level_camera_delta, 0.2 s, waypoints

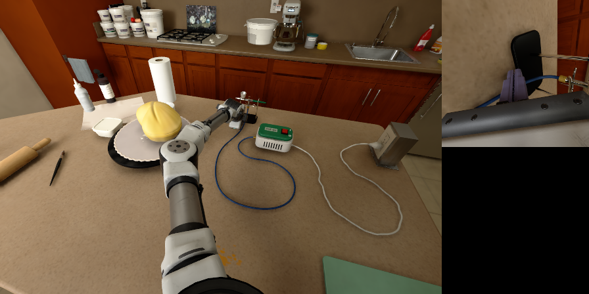R 98 549 806, 24 71 66, 22 -70 68, 1. Base. Head 0 42. Camera 1479, 0 67 74, 100 0 0

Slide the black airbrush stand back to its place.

R503499509500501500505 B500500500
